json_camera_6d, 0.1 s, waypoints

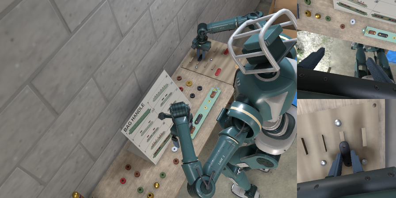R 341 -276 1928, 9 67 74, -87 -31 38, 23. L 158 160 1334, 19 55 81, 53 -75 39, 110. Base. Camera 1493, -19 -55 -81
{"right": {"position": [0.341, -0.276, 1.928], "rotation": [-0.486, 0.677, -0.553, -0.870, -0.312, 0.382], "gripper": 0.023}, "left": {"position": [0.158, 0.160, 1.334], "rotation": [-0.827, -0.356, 0.434, 0.530, -0.753, 0.390], "gripper": 0.110}, "base": [0.000, 0.000, 0.000]}

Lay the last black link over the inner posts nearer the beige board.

{"right": {"position": [0.339, -0.280, 1.923], "rotation": [-0.486, 0.680, -0.548, -0.869, -0.308, 0.388], "gripper": 0.000}, "left": {"position": [0.158, 0.160, 1.334], "rotation": [-0.827, -0.356, 0.434, 0.530, -0.753, 0.390], "gripper": 0.110}, "base": [0.000, 0.000, 0.000]}
